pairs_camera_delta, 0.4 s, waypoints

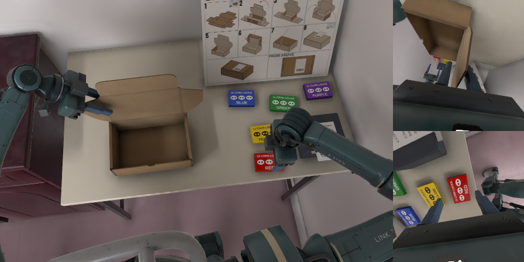R 222 65 893, 1 38 92, 2 92 -38, 76. L -242 -70 853, 71 23 66, -11 -90 43, 32. Base. Camera 1709, -1 -38 -92

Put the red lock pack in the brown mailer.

R: position x=+0 y=+0 z=+0 rotation rx=+0.1 ry=+0.0 rz=-0.1 | L: position x=+0 y=+4 z=-1 rotation rx=+2.7 ry=-0.3 rz=+0.0 grip=-32 | base forward=+0 left=+0 turn_left=+0.0
